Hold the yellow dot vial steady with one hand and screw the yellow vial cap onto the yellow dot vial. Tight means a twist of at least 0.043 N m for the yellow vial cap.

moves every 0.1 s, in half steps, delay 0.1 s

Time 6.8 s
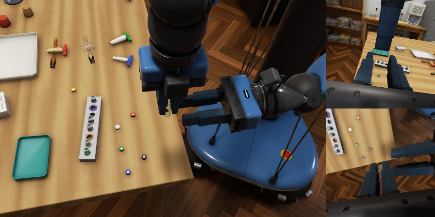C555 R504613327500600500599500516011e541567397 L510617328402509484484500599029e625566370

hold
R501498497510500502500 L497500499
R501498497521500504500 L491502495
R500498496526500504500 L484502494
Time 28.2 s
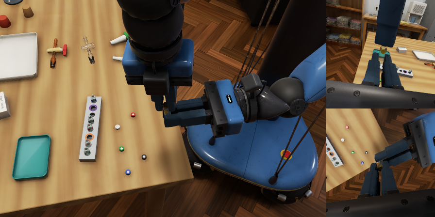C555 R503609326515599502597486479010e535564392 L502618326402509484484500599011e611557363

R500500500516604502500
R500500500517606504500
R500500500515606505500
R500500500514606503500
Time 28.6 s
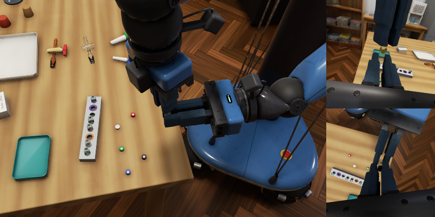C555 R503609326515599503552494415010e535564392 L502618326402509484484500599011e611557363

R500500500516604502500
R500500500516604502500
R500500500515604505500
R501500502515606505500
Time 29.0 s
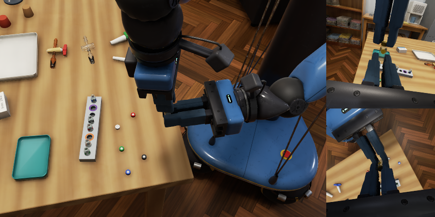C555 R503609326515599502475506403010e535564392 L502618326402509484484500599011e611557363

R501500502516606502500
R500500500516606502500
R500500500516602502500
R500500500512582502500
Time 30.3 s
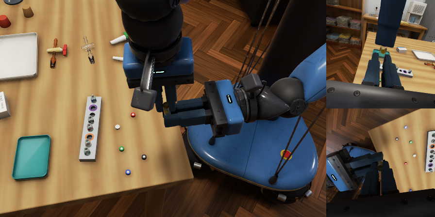C555 R503609326515599502401515497010e535564392 L502618326402509484484500599011e611557363

R501500502507550501500
R500500500507538501500
R500500500503514501500
hold
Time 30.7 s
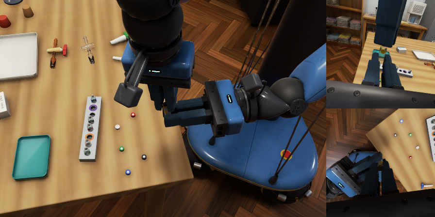C555 R503609327515599502403514522010e535564392 L502618326402509484484500599011e611557363

hold
L500498500500500500519
hold
hold
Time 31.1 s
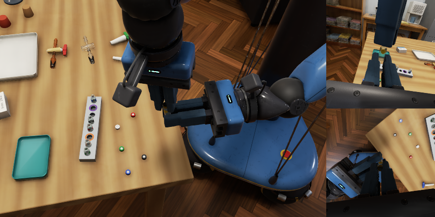C555 R503609326515599502404514523010e536564393 L502618326402509484484500599011e611557363

hold
hold
hold
L510500502
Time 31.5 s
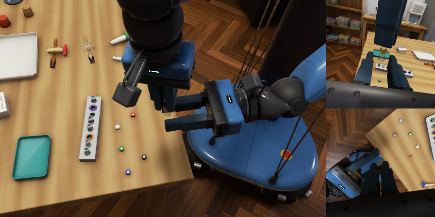C555 R503609327515599502404514523010e536564393 L502618326402509484484500599030e611557363

L524498505
R495502504500498500500 L540496507
R484506509499496503500 L551494509
R464516522498492505500 L549494508
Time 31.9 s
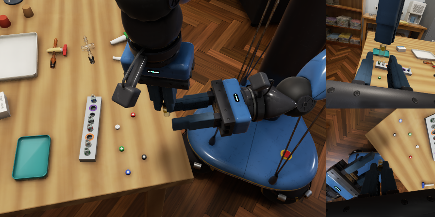C555 R503609327515599502404514523010e535564393 L507617327402510484484500599030e620563367

R439528536499488507500 L533494506
R421536544499488507500 L517496504
R417538545499486507500
R417538545499486509500
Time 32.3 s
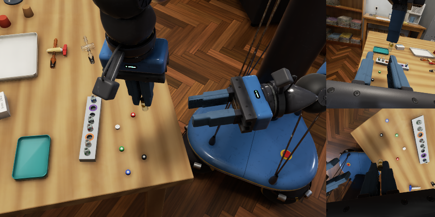C555 R491615334510599502402510515010e533565396 L515616328402509484484500599030e631568372

R419538545498486510500
R421538544498486510500
R423542543497486508500
R436548538497488508500
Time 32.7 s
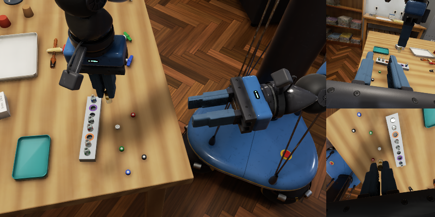C555 R473624344505600501400504504010e528564398 L515617328402509484484500599030e631568372

R458558524499490507500
R477556512
R493540503499498503500
R500520500
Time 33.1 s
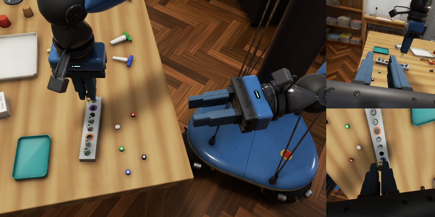C555 R462636349501600501400501497010e523563399 L515616328402509484484500599030e631568372

R503506501
hold
hold
hold
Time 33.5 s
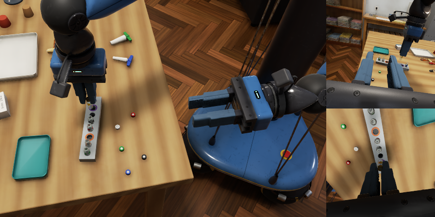C555 R462638350500600500400500496010e523563399 L515616328402509484484500599030e631568372

R499512498
R499526498
R499530498501500502500
R499526498 L500500500
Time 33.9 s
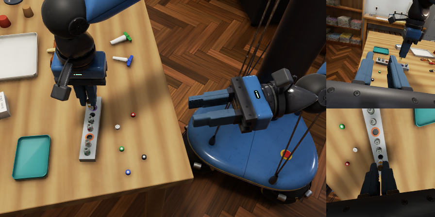C555 R462641349500600500400500497010e522562398 L515616328402509484484500599030e631568372

R500520500
R501516502
R501514502
R500512500
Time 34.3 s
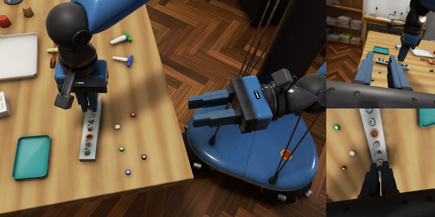C555 R462646349499600500400499497010e521561397 L515617328402509484484500599030e630568372

R500508500
R500504500
R500502500
hold
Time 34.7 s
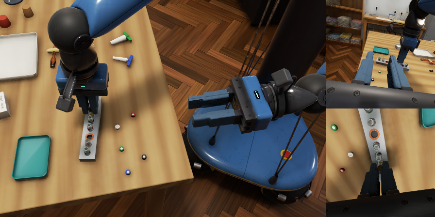C555 R462649349499600500400499497010e520561396 L515617328402509484484500599030e630568372

hold
R500500500500500500516
hold
hold
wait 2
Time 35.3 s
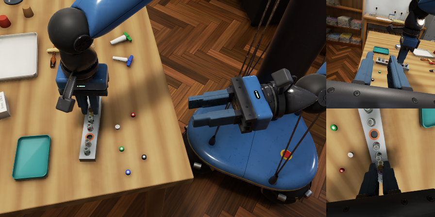C555 R462649349499600500400499497021e520560396 L515617328402509484484500599030e630568372

hold
R500490500
R500474500
R500452500
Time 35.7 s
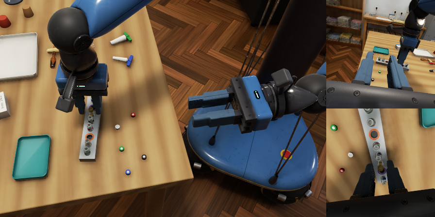C555 R462648349499600500400499497026e520561396 L515617328402509484484500599030e630568372

R501428502
R503428501
R502450499
R500474500
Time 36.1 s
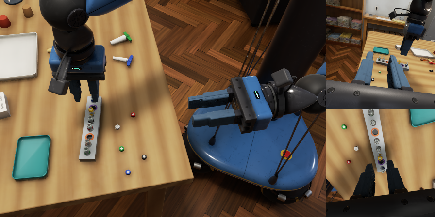C555 R462635349499600500400499497026e524563399 L515617328402509484484500599030e630568372

R498490501
hold
hold
hold
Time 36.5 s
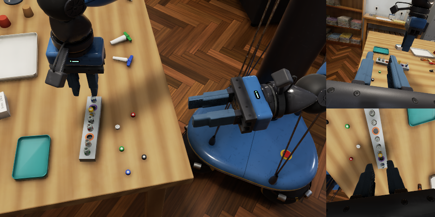C555 R462631349499600500400499497026e524563399 L515617328402509484484500599030e630568372

hold
hold
hold
hold
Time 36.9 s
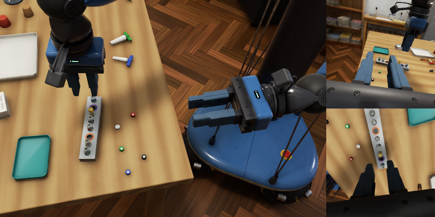C555 R462631349499600500400499497026e524563399 L515617328402509484484500599030e630568372

hold
hold
hold
hold
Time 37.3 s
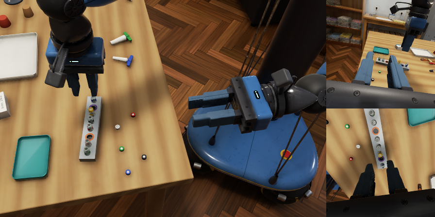C555 R462631349499600500400499497026e524563399 L515617328402509484484500599030e630568372

hold
hold
hold
hold
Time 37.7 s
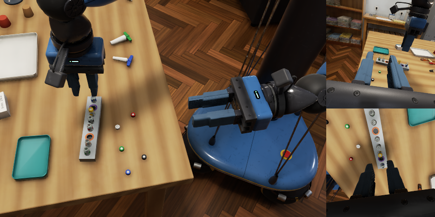C555 R462631349499600500400499497026e524563399 L515617328402509484484500599030e630568372

done
